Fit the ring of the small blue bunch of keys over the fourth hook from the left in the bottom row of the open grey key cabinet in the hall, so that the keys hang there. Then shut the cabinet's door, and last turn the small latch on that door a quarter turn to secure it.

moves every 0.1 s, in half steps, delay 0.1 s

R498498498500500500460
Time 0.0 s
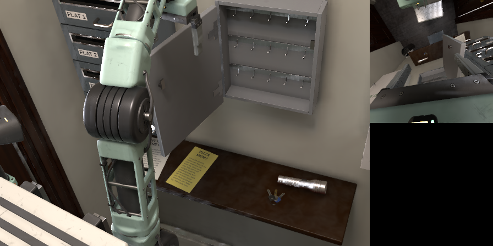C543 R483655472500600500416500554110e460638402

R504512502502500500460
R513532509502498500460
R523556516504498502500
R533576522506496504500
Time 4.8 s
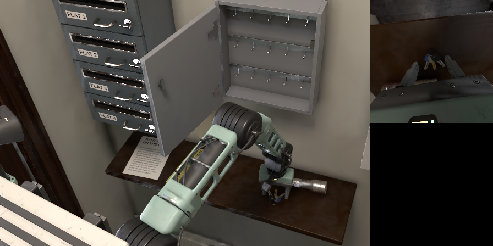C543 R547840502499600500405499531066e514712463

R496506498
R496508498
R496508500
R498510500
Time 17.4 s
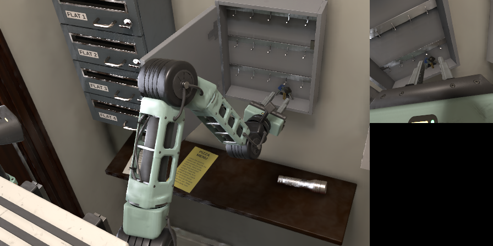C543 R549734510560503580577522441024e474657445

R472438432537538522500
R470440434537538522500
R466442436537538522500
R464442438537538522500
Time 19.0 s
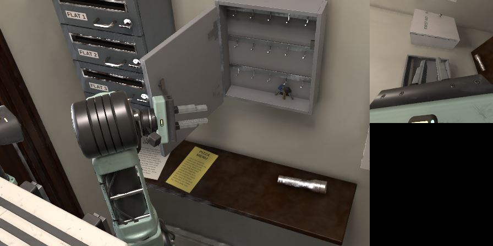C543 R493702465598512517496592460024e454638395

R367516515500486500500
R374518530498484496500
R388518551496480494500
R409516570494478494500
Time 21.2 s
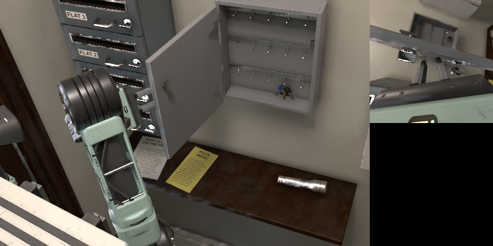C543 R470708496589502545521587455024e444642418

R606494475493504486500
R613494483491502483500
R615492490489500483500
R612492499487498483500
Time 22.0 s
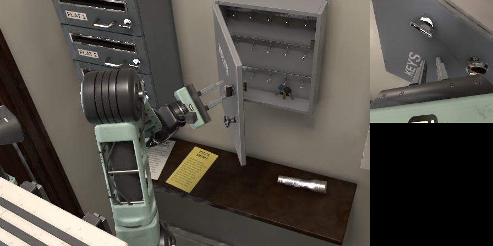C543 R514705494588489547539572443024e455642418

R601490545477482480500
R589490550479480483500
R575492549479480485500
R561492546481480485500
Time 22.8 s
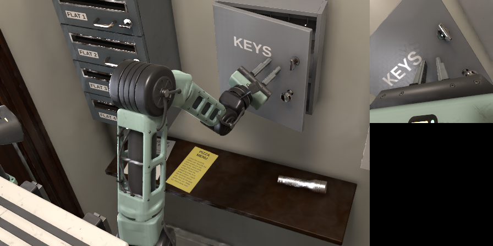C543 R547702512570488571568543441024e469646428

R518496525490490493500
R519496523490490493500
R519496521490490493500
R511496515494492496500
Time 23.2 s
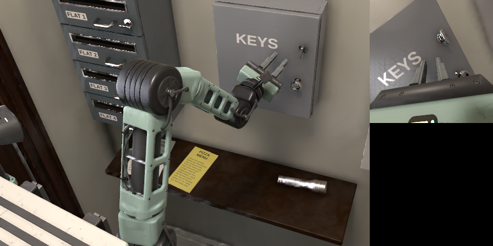C543 R551702517564490576574536443024e471647430

hold
R496496496
R491496483500500500500
R487492455494498496500
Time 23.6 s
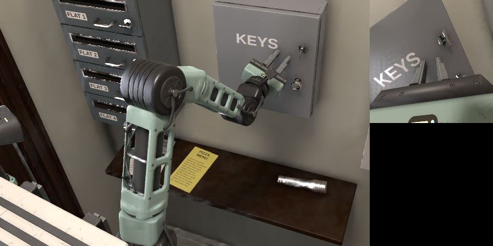C543 R553702518561491579576533445024e472647429

R486486433491492489500
R502478432483486483500
R521474451477482478500
R538472472474480476500
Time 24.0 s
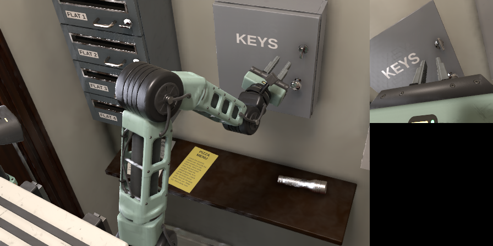C543 R552699507555493583582521447024e472643419

R547472493474480476500
R541480513481484483500
R532488528489490489500
R518494531
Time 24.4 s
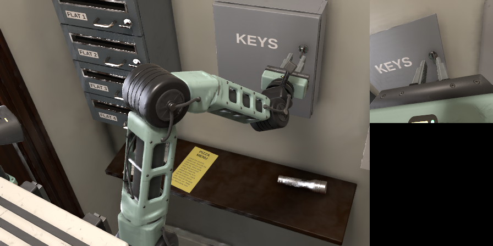C543 R562695507543500590590502457024e476645420

R510496525
R507498516
R503498512
R500498506
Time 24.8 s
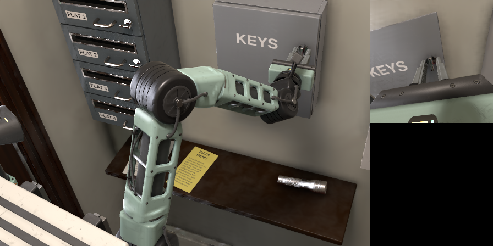C543 R565694512543500590590500457024e478646424

hold
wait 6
R496498498500500498476
hold
hold
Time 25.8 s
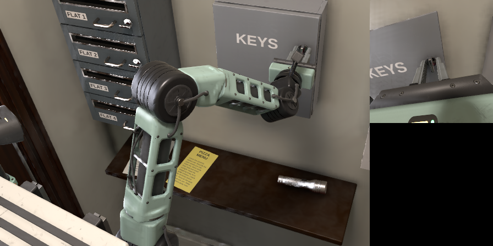C543 R565694512543500590590500457024e478646424

hold
hold
hold
hold
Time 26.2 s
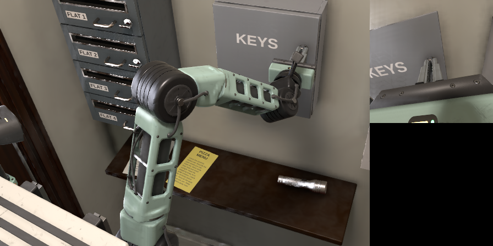C543 R565694512543500590590500457007e478646424

hold
R496498500507500518500
R496498500518500537500
R496498500530500562500
R496498500539498581500
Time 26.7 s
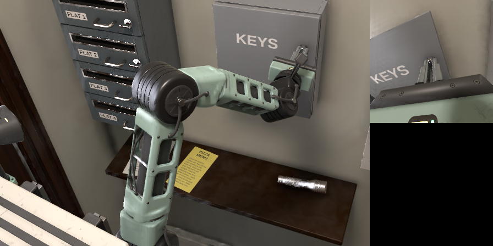C543 R565694512543500590587526458008e478646423

R496498500544498591500
R496498500544498595500
R496498500544498595500
R494498500544498591500
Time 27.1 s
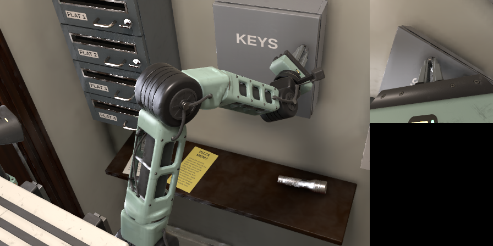C543 R565694512544500590549584477008e480646420

R494496500537498579500
R494496500532498564500
R494496500523498548500
R494496500516498531500
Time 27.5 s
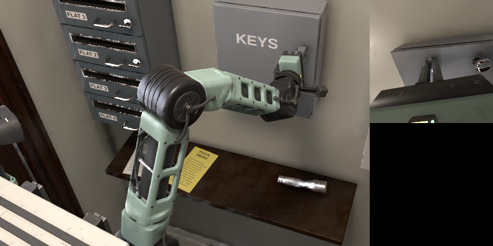C543 R565695512544500590504600498008e482646418

R494496500509498515500
hold
R494496500504498504500
hold
hold
R494496500504498504524
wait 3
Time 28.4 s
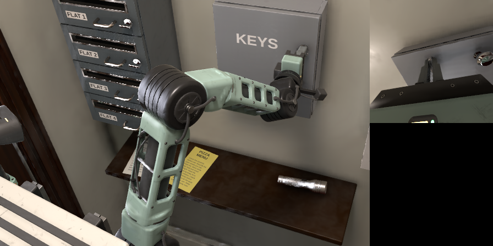C543 R565695512544500590499600500009e482646418

hold
R498498498
R494498494
R489498483
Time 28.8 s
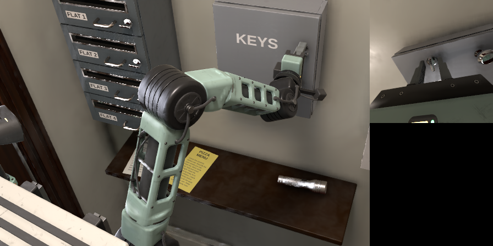C543 R564694512543500590497600502032e482646418

R482498469
R477496454
R472498444
R466498438
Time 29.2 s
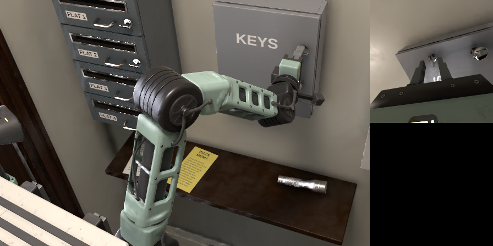C543 R561694505543500590497600502032e478643413

R470498444
R477498456
R486498475
R493498489
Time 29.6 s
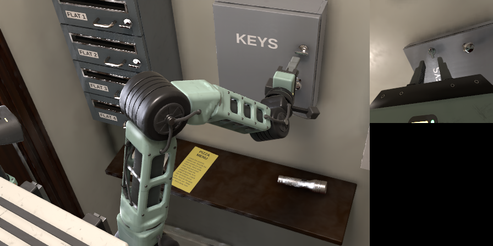C543 R556694495543500590497600502032e474641407

hold
hold
hold
hold
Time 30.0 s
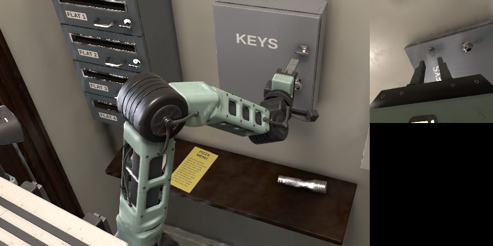C543 R556694494543500590497600502032e474641407

hold
hold
hold
hold
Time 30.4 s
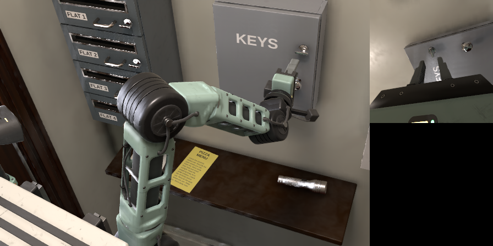C543 R556694494543500590497600502032e474641407

hold
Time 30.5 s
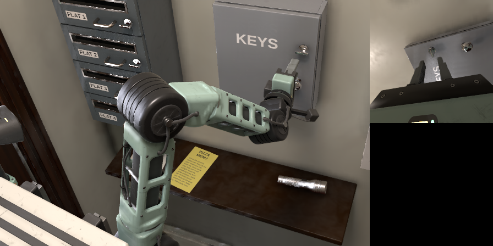C543 R556694494543500590497600502032e474641407

hold
R496498498
done
